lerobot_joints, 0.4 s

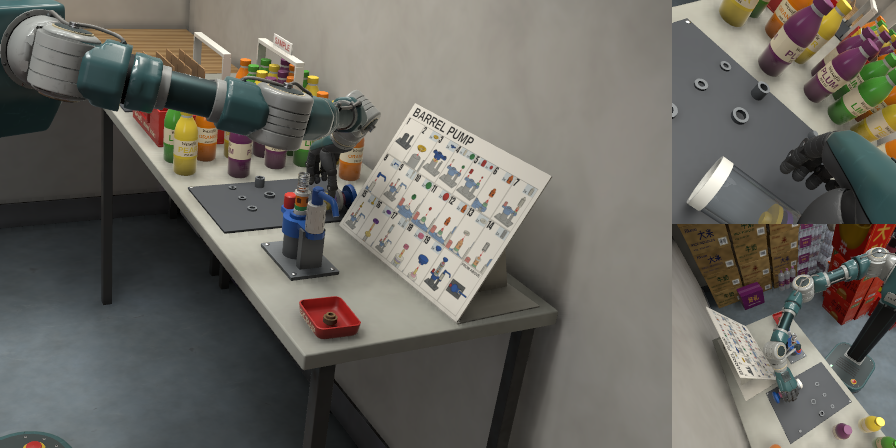R joints 76 35 -88 57 115 -56 -65, 670 -149 66, 6 -2 -100, 29 96 0, 72, tips 15 5 125, 21 92 126, 4 93 125, -12 91 122, -28 92 108. Torso joints 677. Base. Camera -603 -1378 763, 67 62 -40, 71 -70 11
{"j1.pos": 76.1, "j2.pos": 35.3, "j3.pos": -87.9, "j4.pos": 56.8, "j5.pos": 115.4, "j6.pos": -55.6, "j7.pos": -65.1, "grip.pos": 75, "thumb_x.pos": 15.1, "thumb_y.pos": 4.8, "thumb_z.pos": 124.6, "index_x.pos": 20.7, "index_y.pos": 91.6, "index_z.pos": 125.6, "middle_x.pos": 4.1, "middle_y.pos": 92.9, "middle_z.pos": 125.4, "ring_x.pos": -12.4, "ring_y.pos": 91.4, "ring_z.pos": 121.9, "little_x.pos": -27.6, "little_y.pos": 92.2, "little_z.pos": 107.7, "t1.pos": 677.3, "forward.pos": 0.0, "left.pos": 0.0, "turn_left.pos": 0.0}

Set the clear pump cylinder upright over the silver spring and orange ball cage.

{"j1.pos": 73.6, "j2.pos": 33.7, "j3.pos": -89.0, "j4.pos": 53.6, "j5.pos": 117.1, "j6.pos": -53.3, "j7.pos": -68.7, "grip.pos": 75, "thumb_x.pos": 15.1, "thumb_y.pos": 3.4, "thumb_z.pos": 124.3, "index_x.pos": 20.7, "index_y.pos": 90.4, "index_z.pos": 125.6, "middle_x.pos": 4.1, "middle_y.pos": 89.9, "middle_z.pos": 125.4, "ring_x.pos": -12.5, "ring_y.pos": 91.7, "ring_z.pos": 121.9, "little_x.pos": -27.6, "little_y.pos": 90.2, "little_z.pos": 108.8, "t1.pos": 679.1, "forward.pos": -0.2, "left.pos": 0.0, "turn_left.pos": 0.0}
